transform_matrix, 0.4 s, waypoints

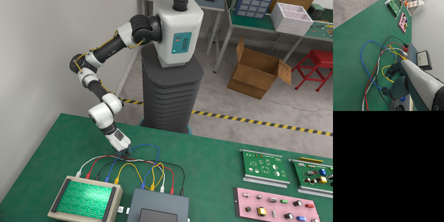R 401 -373 99, 13 -25 -96, 60 79 -13, 28, tips 15 25 124, 24 69 125, 6 68 125, -10 40 66, -22 39 59. Base. Camera 785 -322 870, -58 23 -78, 28 96 8
matrix: -0.788 0.602 0.128 0.401 0.562 0.788 -0.251 -0.373 -0.252 -0.126 -0.959 0.099; gripper: 0.028; thumb: 0.015 0.025 0.124; index: 0.024 0.069 0.125; middle: 0.006 0.068 0.125; ring: -0.010 0.040 0.066; little: -0.022 0.039 0.059
base: 0.000 0.000 0.000

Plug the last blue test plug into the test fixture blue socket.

matrix: -0.589 0.802 0.098 0.350 0.739 0.583 -0.336 -0.330 -0.327 -0.125 -0.937 0.098; gripper: 0.029; index: 0.024 0.068 0.125; middle: 0.007 0.069 0.125; little: -0.021 0.039 0.059
